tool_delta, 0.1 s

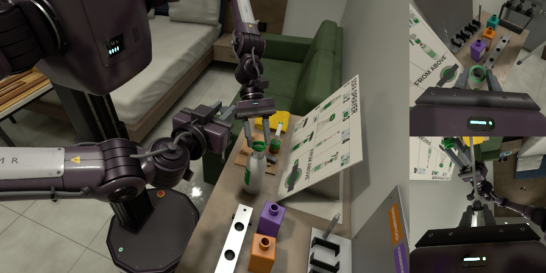R 32 319 439, 51 12 85, -86 -1 52, 25. L 135 480 497, 9 67 -74, -99 1 -12, 40. Base. Camera 1522, -3 67 74, 100 4 0

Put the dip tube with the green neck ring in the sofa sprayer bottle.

R500500500500500500496 L504501504500498500495 B500500500
